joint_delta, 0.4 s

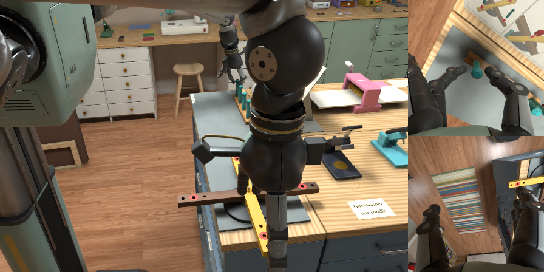R joints 146 53 -143 109 -76 26 44, 483 -380 1205, 0 -1 -100, 0 100 -1, 126, tips 0 -75 145, 23 74 147, 0 74 147, -23 74 147. L joints 92 64 -124 57 -50 9 -143, 560 676 956, 20 16 -97, 60 -80 0, 30, tips 0 25 145, 23 -101 131, 0 -23 146, -23 -99 132. Torso joints 869. Base. Camera 401 -687 1544, 0 84 -54, 100 -1 -2

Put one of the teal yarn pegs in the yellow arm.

Ri500500500 L501500500501500500500491t500495500i500498498m500505500r500497497 B500500500
